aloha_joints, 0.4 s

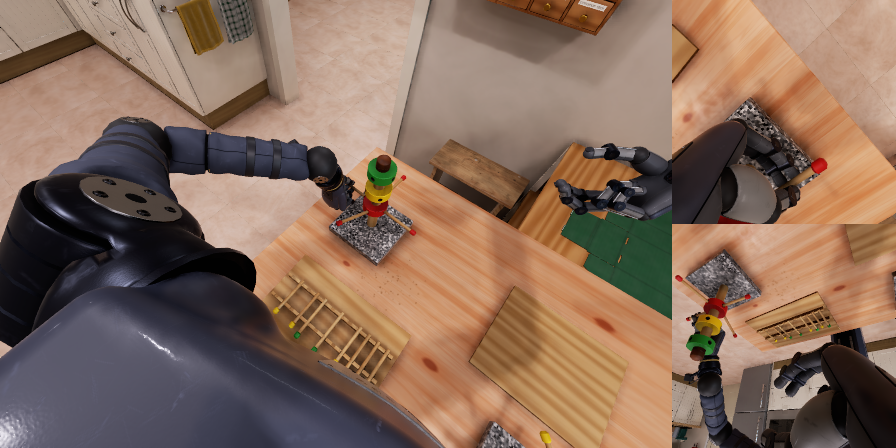R joints 77 30 -72 60 134 -99 112, 549 -65 435, -38 92 7, -32 -6 -94, 42, tips 15 18 125, 24 76 126, 7 75 125, -9 40 66, -21 39 59. L joints 36 60 -67 103 42 -53 -136, 524 321 127, 86 -10 -50, 50 -6 87, 3, tips 16 -38 124, 24 -56 125, 6 -56 125, -10 -43 56, -22 -42 51. Torso joints 807. Base. Head 38 59. Camera 104 42 763, 41 32 -86, 61 -79 0
[0.623, 1.050, -1.173, 1.794, 0.739, -0.933, -2.378, 0.04, 0.016, -0.038, 0.124, 0.024, -0.056, 0.125, 0.006, -0.056, 0.125, -0.010, -0.043, 0.056, -0.022, -0.042, 0.051, 1.347, 0.517, -1.252, 1.044, 2.332, -1.722, 1.955, 0.44, 0.015, 0.018, 0.125, 0.024, 0.076, 0.126, 0.007, 0.075, 0.125, -0.009, 0.040, 0.066, -0.021, 0.039, 0.059, 0.807, 0.000, 0.000, 0.000, 0.660, 1.030]

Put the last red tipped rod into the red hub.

[0.584, 1.047, -1.169, 1.823, 0.621, -0.903, -2.300, 0.00, 0.017, -0.049, 0.120, 0.023, -0.051, 0.124, 0.006, -0.051, 0.122, -0.010, -0.043, 0.056, -0.021, -0.041, 0.051, 1.346, 0.519, -1.252, 1.046, 2.332, -1.721, 1.955, 0.44, 0.015, 0.018, 0.124, 0.024, 0.076, 0.126, 0.007, 0.075, 0.125, -0.009, 0.040, 0.066, -0.021, 0.039, 0.059, 0.807, 0.000, 0.000, 0.000, 0.660, 1.030]
